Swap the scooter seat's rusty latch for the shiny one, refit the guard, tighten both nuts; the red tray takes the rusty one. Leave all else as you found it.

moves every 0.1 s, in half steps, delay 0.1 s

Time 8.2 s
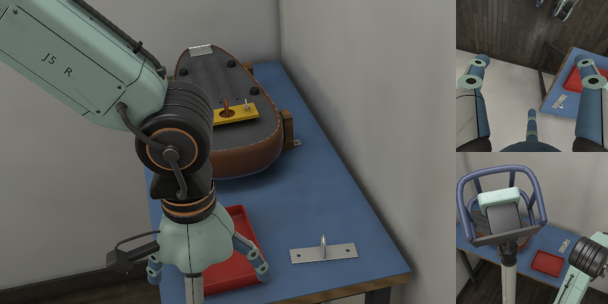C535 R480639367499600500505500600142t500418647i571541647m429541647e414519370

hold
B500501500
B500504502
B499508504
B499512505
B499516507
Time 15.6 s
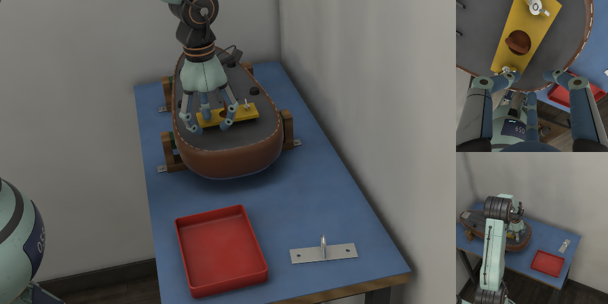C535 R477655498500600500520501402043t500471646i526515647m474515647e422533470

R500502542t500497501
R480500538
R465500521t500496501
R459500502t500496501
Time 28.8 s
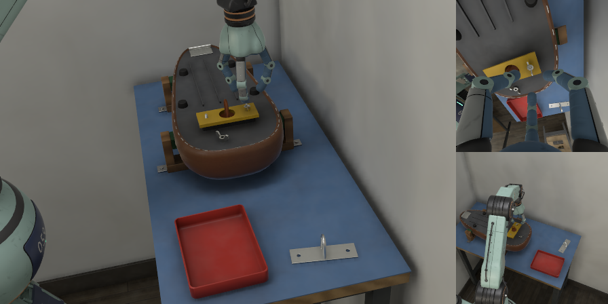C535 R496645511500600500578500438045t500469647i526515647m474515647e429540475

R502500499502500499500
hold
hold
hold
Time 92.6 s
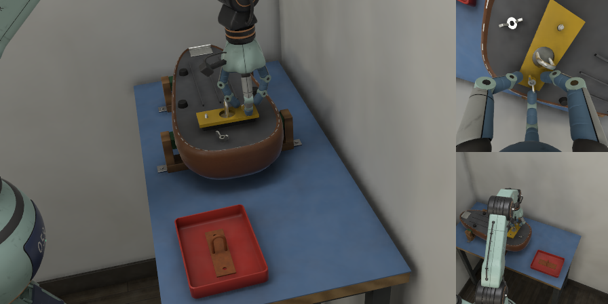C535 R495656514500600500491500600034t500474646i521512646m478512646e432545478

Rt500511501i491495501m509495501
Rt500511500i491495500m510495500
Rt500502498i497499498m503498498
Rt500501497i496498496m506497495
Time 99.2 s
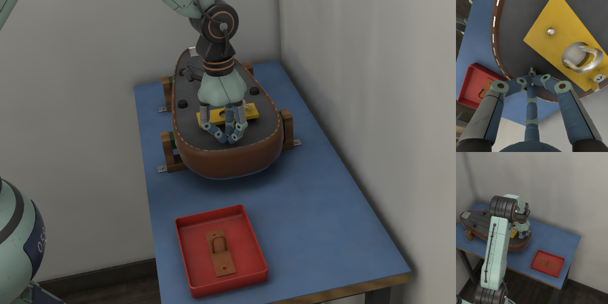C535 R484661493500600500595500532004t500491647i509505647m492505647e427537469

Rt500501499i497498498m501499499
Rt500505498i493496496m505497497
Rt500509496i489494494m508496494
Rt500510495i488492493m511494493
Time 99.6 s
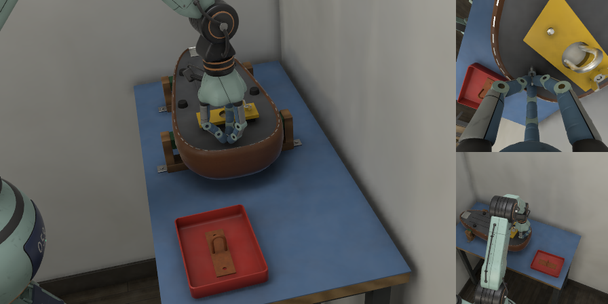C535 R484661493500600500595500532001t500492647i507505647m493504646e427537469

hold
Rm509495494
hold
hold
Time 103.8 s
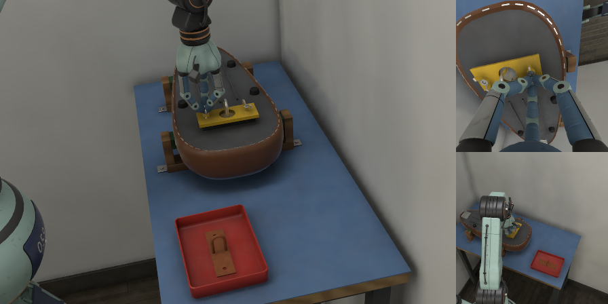C535 R473654513500600500421500561000t500492646i508504647m495504646e420533476

R504492498500524500500
Rt501510495i488491492m506494496
hold
hold
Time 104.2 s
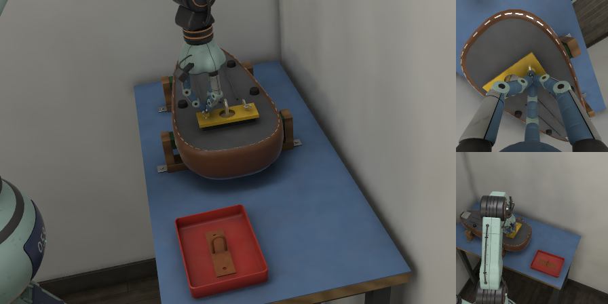C535 R474653513500600500441500581000t500492647i508504647m494504646e420534476

Rt500505497i494495496m503497498
Rt500500499i500499500m501500500
Rt500498500i502501500m498501500
Rt500496500i503502500m496502500
Rt500490500i508505499m490505500
Rt500480500i517510499m482510500
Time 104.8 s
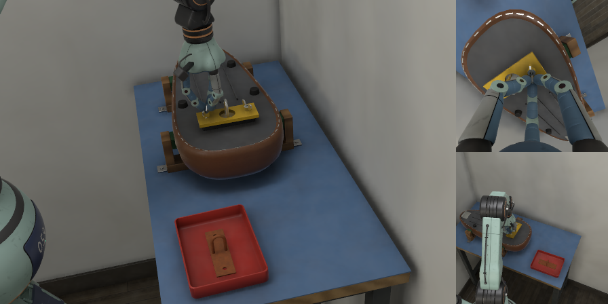C535 R475653513500600500441500581005t500489647i511505648m493505646e420533475

R500500500i515509499m484509500
Ri509506500
hold
hold
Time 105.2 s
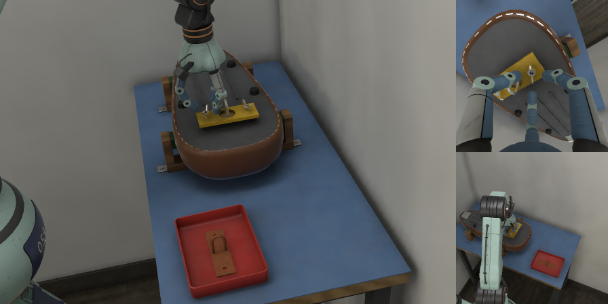C535 R475653513500600500441500581043t500470647i526515647m475515646e420533475

R491504495
R474508486
R459508488
R455504499
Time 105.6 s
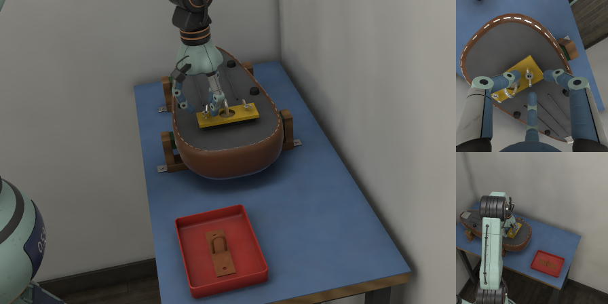C535 R471654511500600500441500581044t500470647i526515647m474515646e418531474

R463502515
R473502532
R493500541t500503499
R514500540t500504499
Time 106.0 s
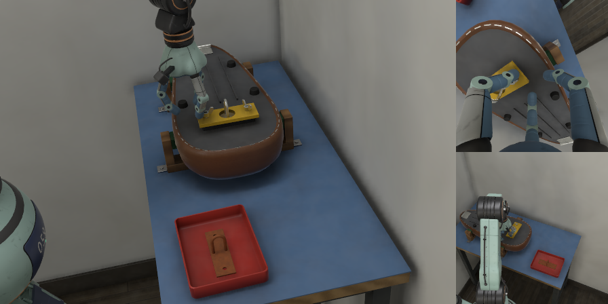C535 R464654516500600500441500581046t500467647i526515647m474515646e416531477

R532500525t500505499
R543500507
R540502486t500501500
R529502467
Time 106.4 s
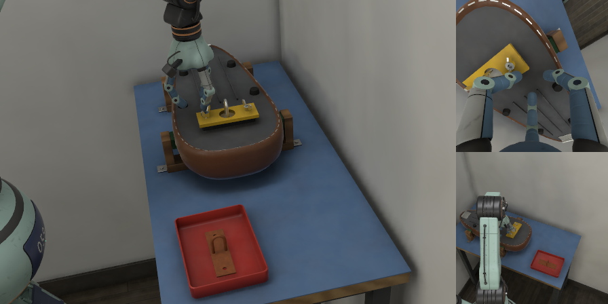C535 R471654519500600500441500581042t500474646i526515647m474515646e420534478

R507502459t500497501
R486500460t500495501
R468500475t500494501
R459500493t500495501
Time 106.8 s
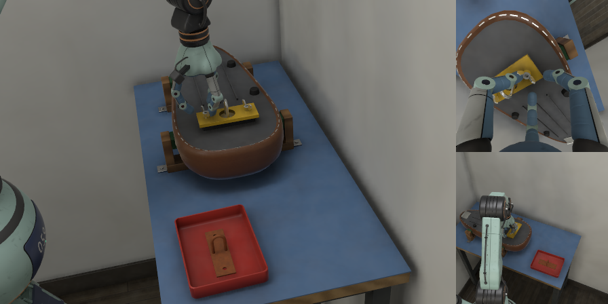C535 R471654512500600500441500581043t500472646i526515647m474515646e418532475

R461500511
R472500531
R492502539t500502500
R512502541t500504499
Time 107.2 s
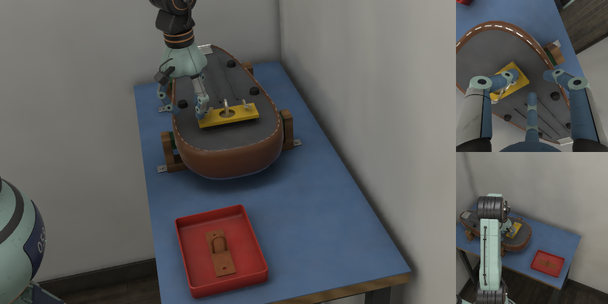C535 R464654515500600500441500581048t500465647i526515647m474515646e416531477

R529500529t500505499
R545500512t500504499
R542500491
R530500470
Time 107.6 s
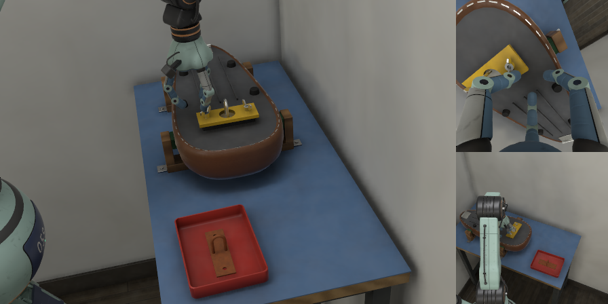C535 R469654520500600500441500581043t500472646i526515647m474515646e419534479

R510502460
R490502459t500496501
R471500471t500496502
R459500488t500496502
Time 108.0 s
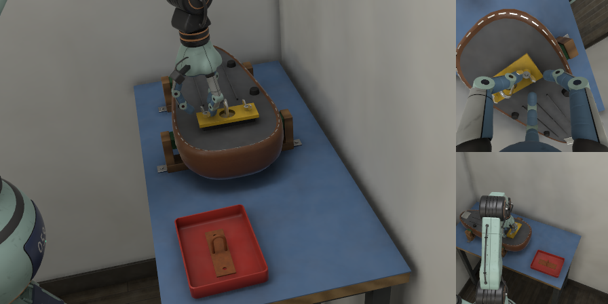C535 R471655512500600500441500581043t500472646i526515647m474515646e418532475

R460500510t500498501
R470500530
R490500540t500502499
R510500541
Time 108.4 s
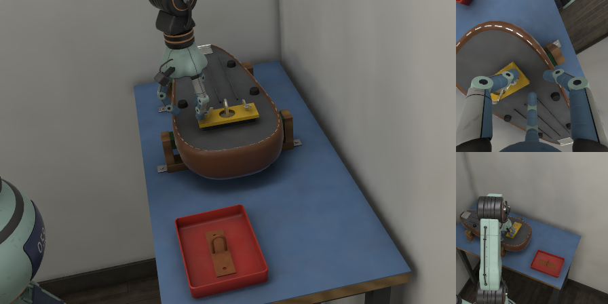C535 R464655514500600500441500581047t500466648i526515647m474515646e416531476

R529500529t500505498
R543500513t500504499
R542500491
R533502471
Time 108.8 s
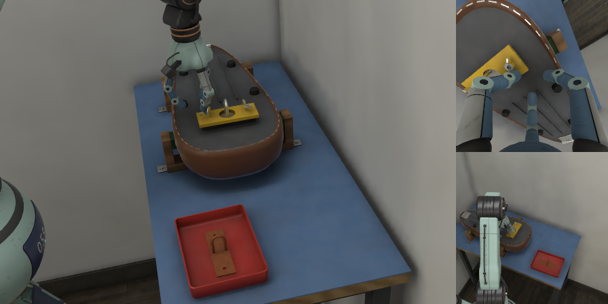C535 R470655520500600500441500581043t500473646i526515647m474515646e420534479

R512502459
R491502458t500496501
R471500471t500496501
R459500488t500496501
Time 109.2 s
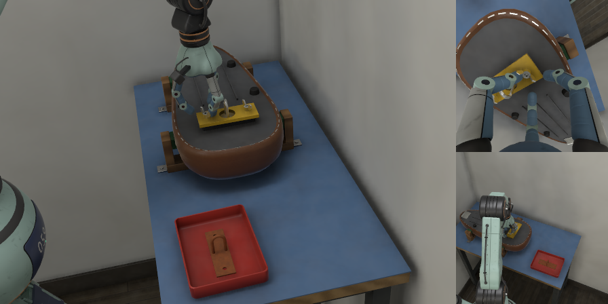C535 R471655512500600500441500581043t500472646i526515647m474515646e418532475

R460500510t500497500
R469500528
R487500539t500502500
R510500540t500504499
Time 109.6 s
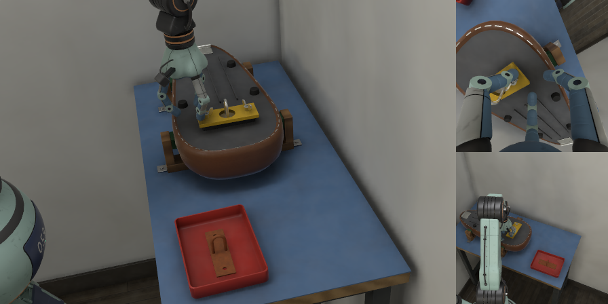C535 R464655515500600500441500581048t500465647i526515647m474515646e416531477

R528500531t500506499
R543500517t500505499
R544502495
R534502473
